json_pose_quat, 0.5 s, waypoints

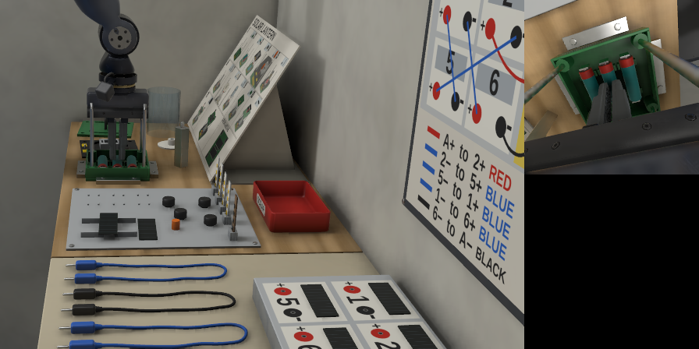R 440 23 838, 0 0 -100, -100 -1 0, 5. Base. Camera 425 -1413 1283, 19 93 -31, 98 -18 7
{"arm": {"position": [0.440, 0.023, 0.838], "rotation": [0.000, 0.710, -0.704, 0.000], "gripper": 0.005}, "base": [0.000, 0.000, 0.000]}

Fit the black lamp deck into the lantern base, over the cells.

{"arm": {"position": [0.438, 0.040, 0.948], "rotation": [0.000, 0.713, -0.701, 0.001], "gripper": 0.045}}
